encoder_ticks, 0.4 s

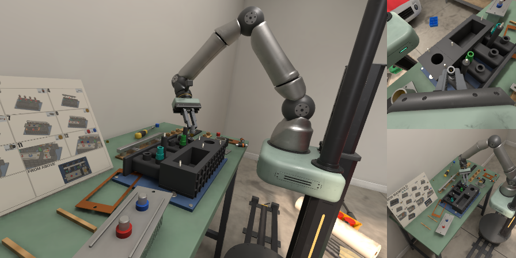R joints -10 33 -2 108 34 76 -149, 409 175 130, -54 46 -70, 66 75 -2, 16. Torso joints 545. Base. Camera 136 852 311, 35 -90 -26, -91 -39 12
1936,2425,2027,3274,2437,2912,348,16,545,0,0,2048

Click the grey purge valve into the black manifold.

1935,2428,2027,3276,2436,2903,345,0,545,0,0,2048
